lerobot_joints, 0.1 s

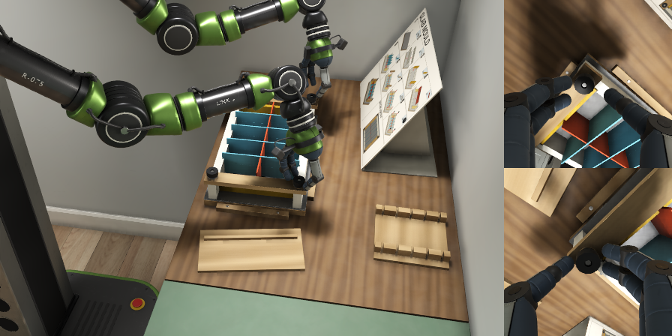R joints -29 40 57 -33 -82 -112, 663 46 960, -5 5 -100, -79 61 7, 31, tips 0 -25 146, 12 24 147, -12 23 147. L joints 22 35 69 35 -94 109, 662 394 989, -4 6 -100, 57 -82 -8, 36, tips 0 27 145, 12 -26 146, -12 -26 147. Torso joints 712. Base. Camera 737 -955 1833, -14 75 -64, 98 18 0
{"right_j1.pos": -29.1, "right_j2.pos": 39.7, "right_j3.pos": 56.6, "right_j4.pos": -33.0, "right_j5.pos": -81.8, "right_j6.pos": -112.1, "right_grip.pos": 25, "right_thumb_x.pos": 0.0, "right_thumb_y.pos": -24.6, "right_thumb_z.pos": 145.5, "right_index_x.pos": 11.5, "right_index_y.pos": 24.1, "right_index_z.pos": 146.5, "right_middle_x.pos": -11.5, "right_middle_y.pos": 23.3, "right_middle_z.pos": 146.6, "left_j1.pos": 21.5, "left_j2.pos": 35.4, "left_j3.pos": 69.1, "left_j4.pos": 34.6, "left_j5.pos": -94.0, "left_j6.pos": 109.2, "left_grip.pos": 28, "left_thumb_x.pos": 0.0, "left_thumb_y.pos": 26.9, "left_thumb_z.pos": 145.4, "left_index_x.pos": 11.5, "left_index_y.pos": -25.9, "left_index_z.pos": 146.2, "left_middle_x.pos": -11.5, "left_middle_y.pos": -26.2, "left_middle_z.pos": 146.7, "t1.pos": 712.1, "forward.pos": 0.0, "left.pos": 0.0, "turn_left.pos": 0.0}

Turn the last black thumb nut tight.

{"right_j1.pos": -29.1, "right_j2.pos": 40.0, "right_j3.pos": 55.9, "right_j4.pos": -33.1, "right_j5.pos": -81.4, "right_j6.pos": -111.9, "right_grip.pos": 16, "right_thumb_x.pos": 0.0, "right_thumb_y.pos": -19.7, "right_thumb_z.pos": 144.6, "right_index_x.pos": 11.5, "right_index_y.pos": 20.1, "right_index_z.pos": 146.0, "right_middle_x.pos": -11.5, "right_middle_y.pos": 19.5, "right_middle_z.pos": 146.1, "left_j1.pos": 21.5, "left_j2.pos": 35.4, "left_j3.pos": 69.1, "left_j4.pos": 34.6, "left_j5.pos": -94.0, "left_j6.pos": 109.2, "left_grip.pos": 28, "left_thumb_x.pos": 0.0, "left_thumb_y.pos": 26.4, "left_thumb_z.pos": 144.8, "left_index_x.pos": 11.5, "left_index_y.pos": -25.7, "left_index_z.pos": 146.1, "left_middle_x.pos": -11.5, "left_middle_y.pos": -26.2, "left_middle_z.pos": 146.7, "t1.pos": 712.1, "forward.pos": 0.1, "left.pos": 0.1, "turn_left.pos": 0.0}
